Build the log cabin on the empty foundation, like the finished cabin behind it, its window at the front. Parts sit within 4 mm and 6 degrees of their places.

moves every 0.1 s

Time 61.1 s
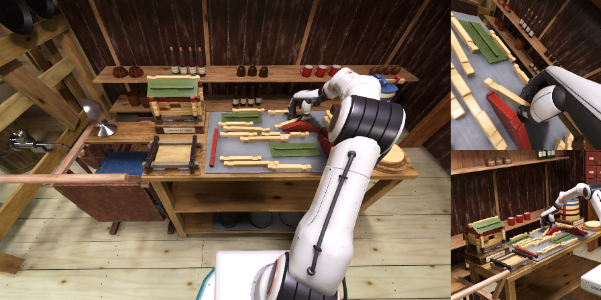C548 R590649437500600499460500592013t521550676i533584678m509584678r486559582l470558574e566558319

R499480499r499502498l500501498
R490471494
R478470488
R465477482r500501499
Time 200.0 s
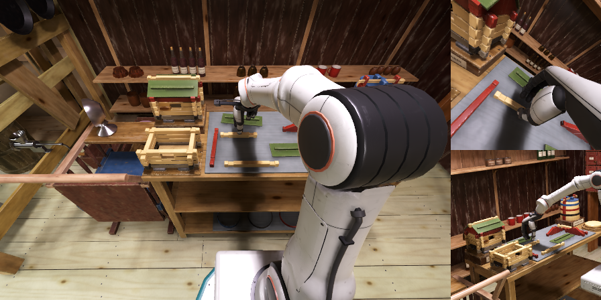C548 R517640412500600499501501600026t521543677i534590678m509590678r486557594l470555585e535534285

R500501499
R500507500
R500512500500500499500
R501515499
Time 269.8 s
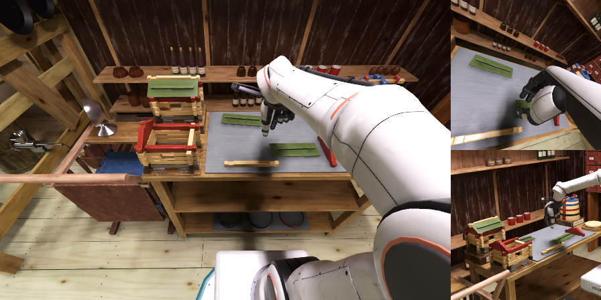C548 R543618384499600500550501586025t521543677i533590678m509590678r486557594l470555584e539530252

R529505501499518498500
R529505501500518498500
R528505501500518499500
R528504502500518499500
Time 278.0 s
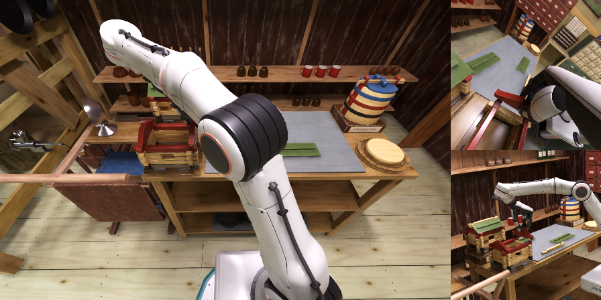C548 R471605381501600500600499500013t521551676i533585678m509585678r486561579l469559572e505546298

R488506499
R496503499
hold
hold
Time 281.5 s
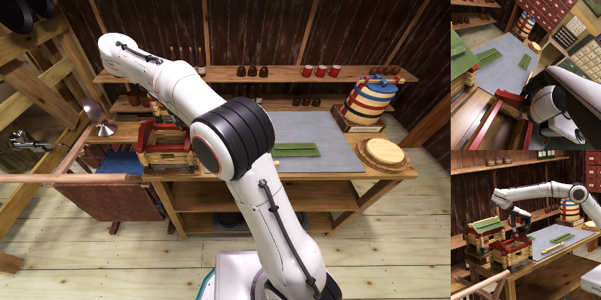C548 R468612381502600499600498499021t521546677i534588678m509588678r486557593l469555585e502548300

R502497499t500506500i500496500m500496500
Rt500505500i500496500m500496500
Rt500501499i500499500m501500500
Rt501508497i499497499m500497498r500500498l501501499
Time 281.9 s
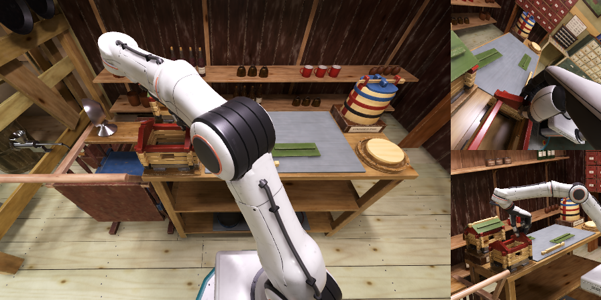C548 R468611381502600499600498499016t521549677i534586678m509586678r486557594l469555585e503548300

Rt502515495i499494498m500494497r500500496l501501496
Rt502520494i499492497m499491496
Rt502518494r500500496l501501496
R501496499t502518494i498491497r499500496l501501496
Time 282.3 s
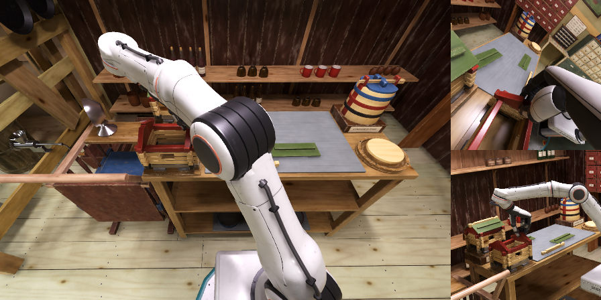C548 R468611381502600499600498499013t521551676i534585678m509585677r486557589l470557580e503548300

R501493499r499500496
R501490499r500501496l500501497
R501490499i499491497r500501496l500501497
R501493499
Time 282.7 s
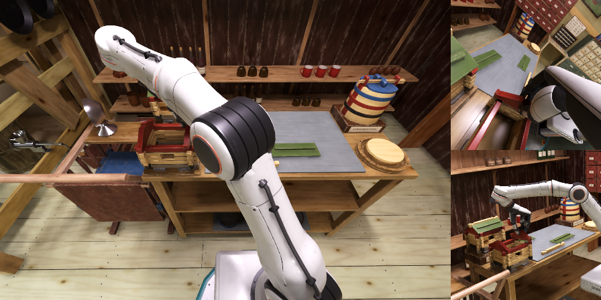C548 R468608381502600499600498499013t521551676i533585678m509585677r486558584l470558576e502548300

Rr500501496l500501497
hold
hold
R500500498503498497500r499502498l500501499
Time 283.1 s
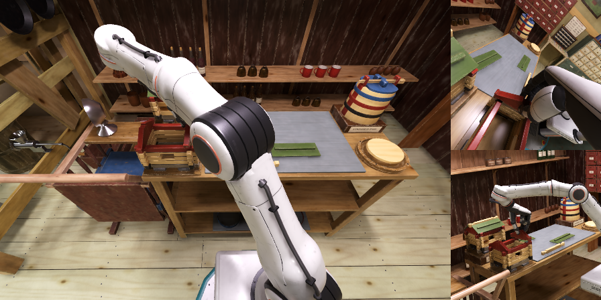C548 R468608381502600499600498499013t521551676i534585678m509585677r486559581l469559573e502548300

R499502497506496495500
R498504497
R500506498502499499500
R501505499
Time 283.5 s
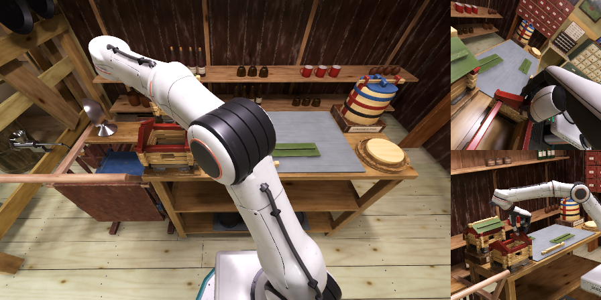C548 R467610380507600505600493503013t521551676i534585678m509585677r486560579l469560573e502547297

R501501499
hold
hold
R501502499499501499500
R501505499
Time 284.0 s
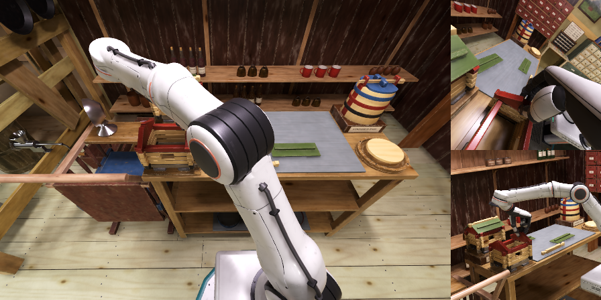C548 R467611380508600504600492502013t521551676i534585678m509585677r486560579l469560573e502547298

R501506500499501499500
R502503499
R501501499
R501501499
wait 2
Rt501509498i499495499m500495499
R501500499500499501500t500501500i500499500m500499500
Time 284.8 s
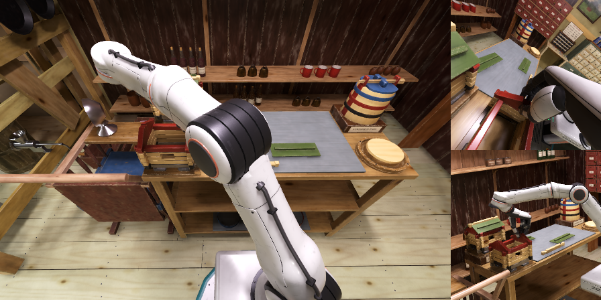C548 R467613381508600503600492501013t521551676i534585678m509585677r486560579l469560573e501548298

Rt500499500i500501500m500501500
Rt500499500i500502500m500502500
Rt500498500i500502500m500502500
Rt500498500i500503500m500503500
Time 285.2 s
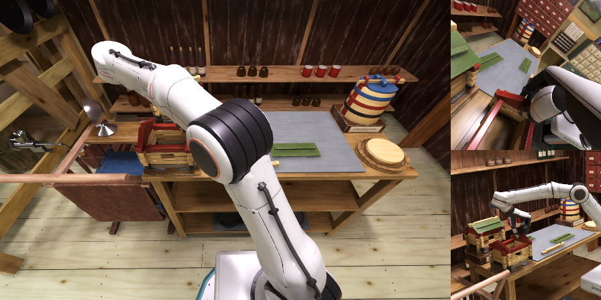C548 R467613380507600503600492502017t521549677i534588678m509587678r486560579l469560573e501548298

Rt500494500i500504500m500504500r500500504l501497503
Ri500502500m500503500r500498505l500498504
Rm500501500r500496506l501497507
R501497499i500499500m500499500r500498508l501499504
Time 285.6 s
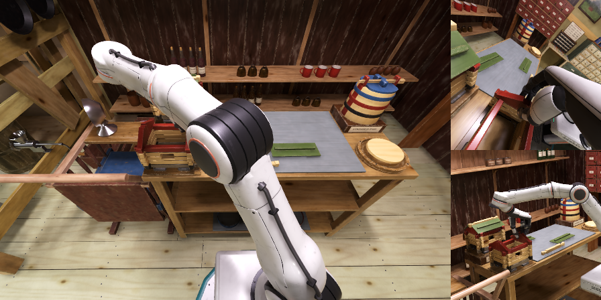C548 R467613380507600503600493502026t521543677i534591678m509591678r486558585l469557577e501548298

R501489499
R503480499r500501505l500500502
R512471497500499500500r500500503l500500502
R522470495500496500500r500500503l500500502
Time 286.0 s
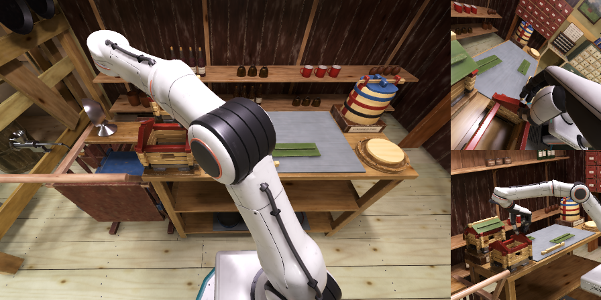C548 R469605380507600503600493503026t521543677i534590678m509590678r486557592l469556581e503546297

R531481493500491500500l501500502
R535496492500485500500l501500502
R531504493500483501500l501500502
R525506494500483501500l500499502
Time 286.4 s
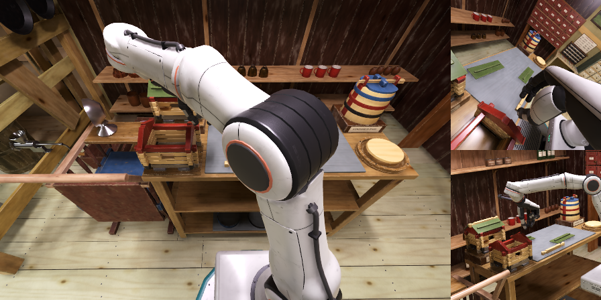C548 R482602378505600504597494522026t521543677i534590678m509590678r486557594l470556583e516537285

R521507495500482500500
R520508495500482500500
R520508495500482500500l501500500
R520508496500482500500
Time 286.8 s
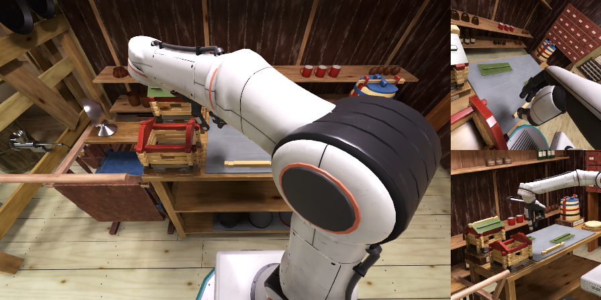C548 R491606376503600504588495548026t521543677i534590678m509590678r486557594l469555585e527532273

R520508496500483501500
R520509495500483501500
R520509495500482500500
R520508496500482500500
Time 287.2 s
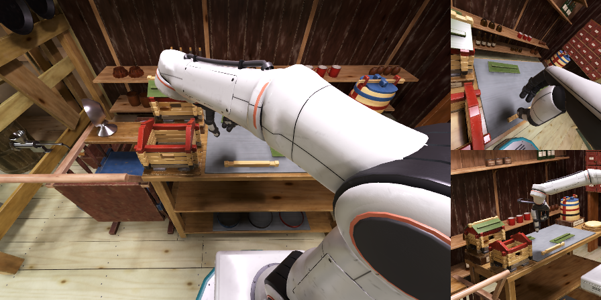C548 R499610374501600504572496570026t521543677i534590678m509590678r486557594l470556584e537530262

R520509496500482500500
R519509496500483500500
R519509496500483500500
R520510496499482500500
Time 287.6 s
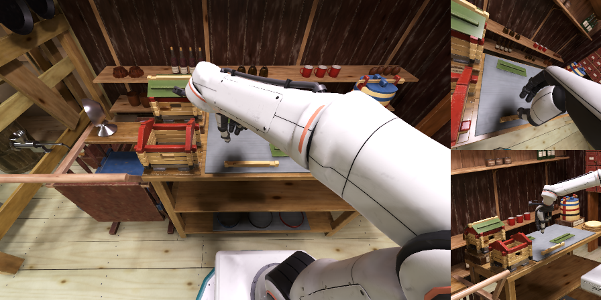C548 R506614372500600503553497585026t521543677i534590678m509590678r486557594l470556584e543531251

R519511496499482500500
R519511497500483500500
R519512496500483500500
R519514496500482500500
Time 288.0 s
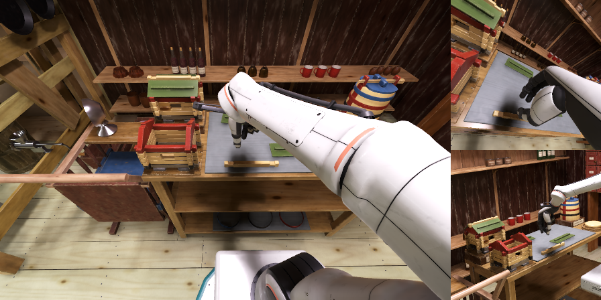C548 R514620371500600501525499597026t521543677i534590678m509590678r486557594l470556584e545532242

R522519496500482500500
R524524496500484500500
R524530496500489500500
R520533496500495500500
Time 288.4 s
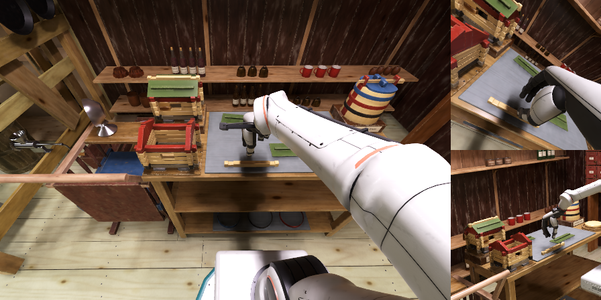C548 R524630369500600500502500600026t521543677i534590678m509590678r486557594l470556584e541533239

R513529497500498500500
R507522498
R503511499
R501503500
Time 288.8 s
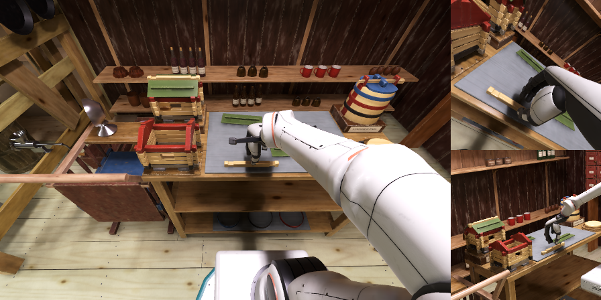C548 R527640368499600500500500600026t521543677i534590678m509590678r486557594l470556584e539532242

hold
hold
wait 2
R500500500
hold
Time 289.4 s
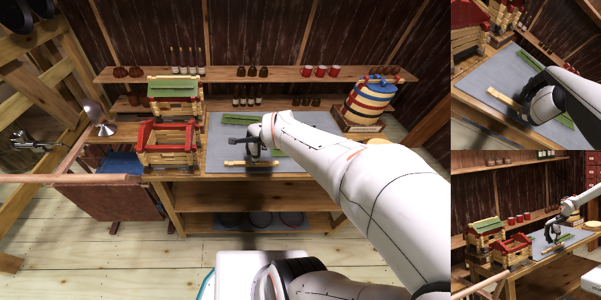C548 R527640368500600500500500600026t521543677i534590678m509590678r486557594l470556584e539532242

R500500500
R500500500
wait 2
R500506500
R500513500500500499500
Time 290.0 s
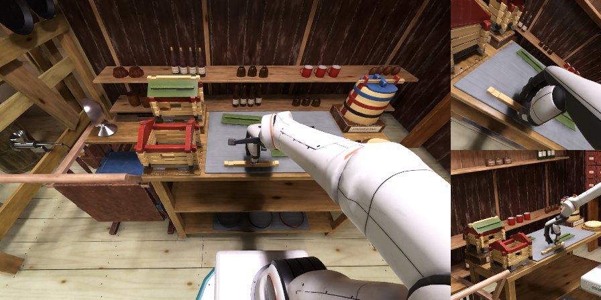C548 R527642368500600500500500600026t521543677i534590678m509590678r486557594l470556584e539532243

R500517500
R500515500
R500513500
R500512500
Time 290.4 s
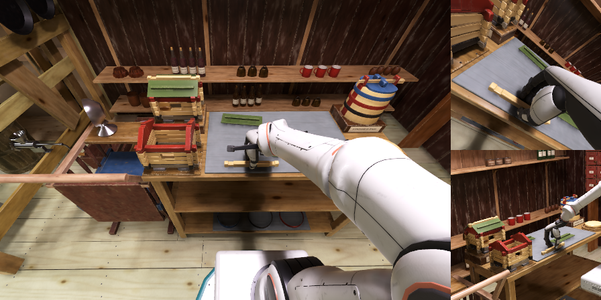C548 R527648368501600500500500600026t521543677i534590678m509590678r486557594l470556584e539531247

hold
R501502499
hold
Rt500503500i500497500m500497500
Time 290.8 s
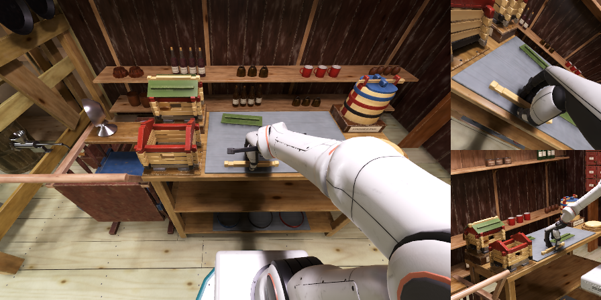C548 R527650368501600500500500600025t521543677i534590678m509590678r486557594l470556584e539531248

Rt500505500i500495500m500495500
Rt500505500i500495500m500495500
Rt500505500i500494500m500495500
Rt500505500i500494500m500495500
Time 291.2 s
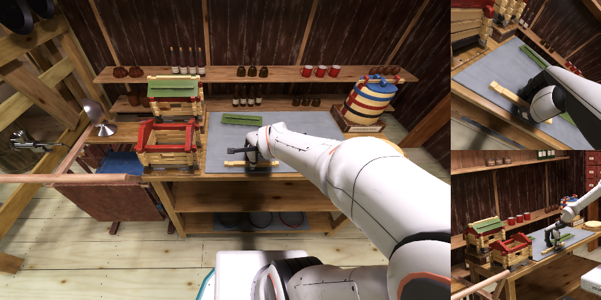C548 R527650368501600500500500600015t521547677i534584679m509584678r486557594l470556584e539531248

Rt500503499i500498499m500499499
Rt501511497i499496498m499496498r500500497l500500498
Rt502518494i498494497m499493496r500500496l501500496
Rt502519493i498492497m499491496r500500496
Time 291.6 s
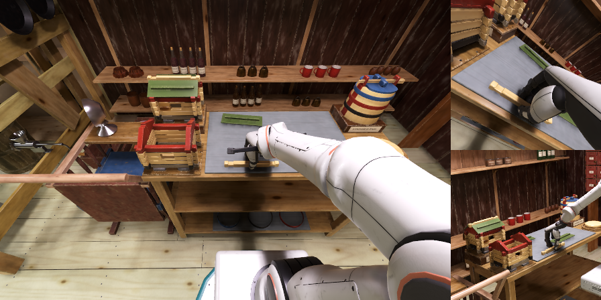C548 R527650368501600500500500600013t521550676i534584678m509584678r486557591l470556581e539531248

Rt502519494i498490497m500490496r500500496l501501496
Rr500500496l501501496
Rr500501496
Rm499491496r500501496l500501497
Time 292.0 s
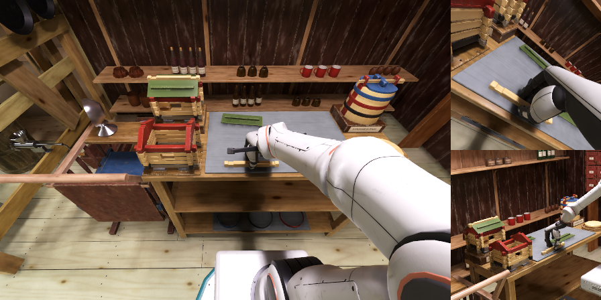C548 R527650368501600500500500600013t521549676i534583678m509583678r486557586l470557577e539531248

Rr500501496l500501497
hold
R500498500r499501497l500501497
R500489500
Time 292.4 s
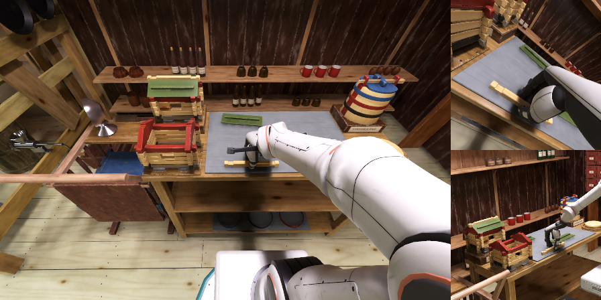C548 R527649368501600500500500600013t521549676i534583678m509583678r486558582l469558574e539531248

R500478500r499502498l500501498
R500466500
R499457500
R496451500r500502499
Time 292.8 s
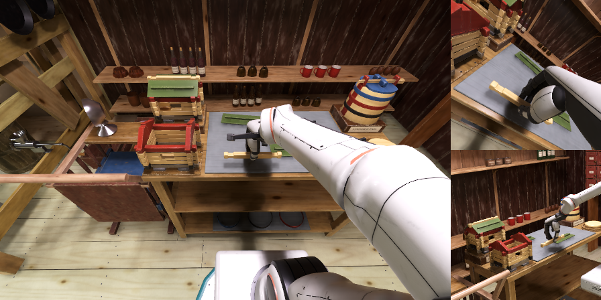C548 R527636368501600500500500600013t521549676i534583678m509583678r486560580l469559572e540532240

R492448501
R487449502
R482451503
R475455503
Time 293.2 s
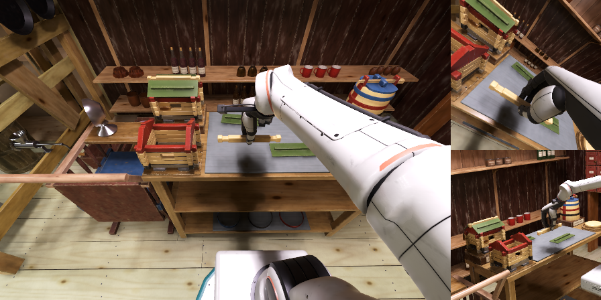C548 R520612369501600501500499600013t521550676i534583678m509583678r486561580l469559572e542534235

R468458504
R461467506
R456474507
R452483507
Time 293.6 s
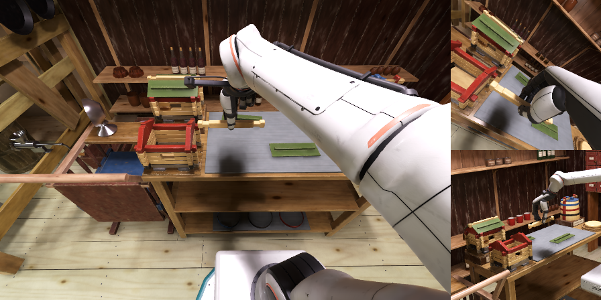C548 R503598372501600500500500600013t521550676i534583678m509583678r486561580l469559572e545532242

R450489507
R448496507
R449501507
R448503507
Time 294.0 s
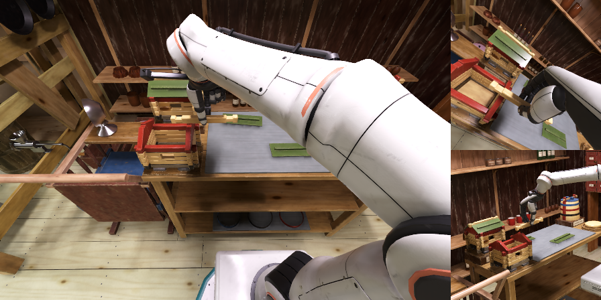C548 R480597375502600500500500600013t521550676i534583678m509583678r486561580l469559572e542530255

R449503507
R449503507
R451503507
R454504506
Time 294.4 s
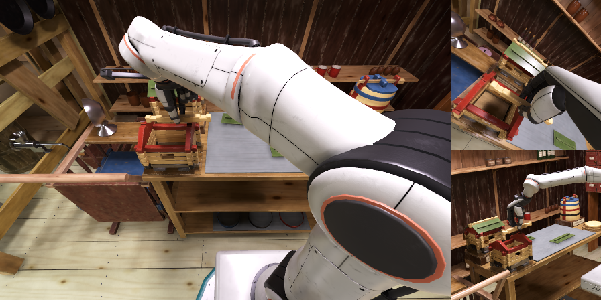C548 R457598379502600500500500600013t521550676i534583678m509583678r486561580l469559572e532531267

R459506505
R473509504
R485510503
R494506501
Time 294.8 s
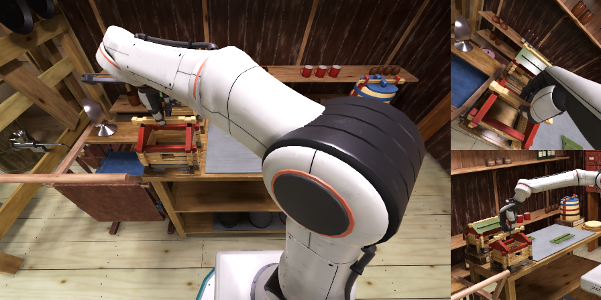C548 R447602381502600500500500600013t521550676i534583678m509583678r486561580l469559572e524532275

hold
hold
R502499499500500501500t501518494
hold
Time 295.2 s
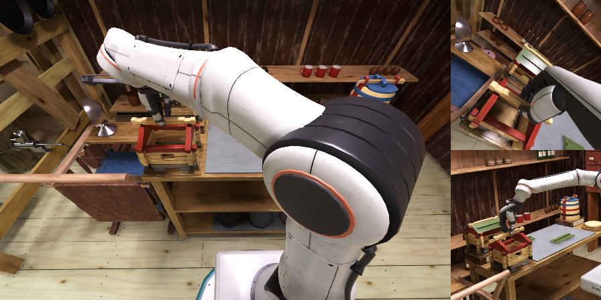C548 R446603381501600500500500600013t521549676i534583678m509583678r486561580l469559572e524532275

hold
R502501500501500501500
R503504499501499502500
R502507499500499501500
